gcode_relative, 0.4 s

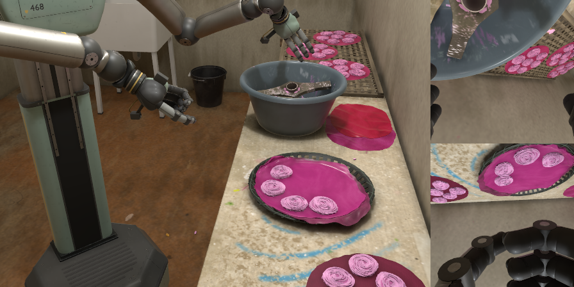R 523 171 275, 52 62 -59, -77 64 0, 0, tips 0 -1 145, 23 11 109, 0 12 109, -23 11 109. L 290 745 307, -21 67 -72, -92 12 38, 125, tips 0 72 145, 23 -71 146, 0 -71 146, -23 -71 146. Camera 1435 -361 798, -72 48 -49, 56 82 -2

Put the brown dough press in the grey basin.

T1 G91 G1 X0.0 Y0.0 Z0.0 A0.0 B0.0 C0.0 S1.0
T1 M100 (thumb) 0.0 -9.7 3.6
T1 M100 (index) 0.0 4.3 10.4
T1 M100 (middle) 0.0 3.1 10.9
T1 M100 (ring) 0.0 4.2 10.4
T2 G91 G1 X0.2 Y0.1 Z1.1 A0.1 B0.2 C0.0 S125.1
